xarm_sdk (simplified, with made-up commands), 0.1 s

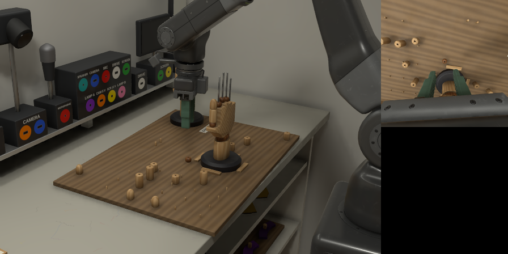R 543 -133 126, 0 0 -100, 20 -98 0, 34. Base. Camera 55 940 585, 38 -85 -38, -91 -42 3
arm.set_servo_cartesian([542.6, -133.0, 126.2, 179.8, 0.0, 11.6])
arm.set_gripper_position(261)
base.move(0.0, 0.0, 0.0)

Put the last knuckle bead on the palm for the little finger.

arm.set_servo_cartesian([542.4, -132.9, 79.1, 179.7, -0.1, 11.7])
base.move(-0.2, 0.0, 0.0)
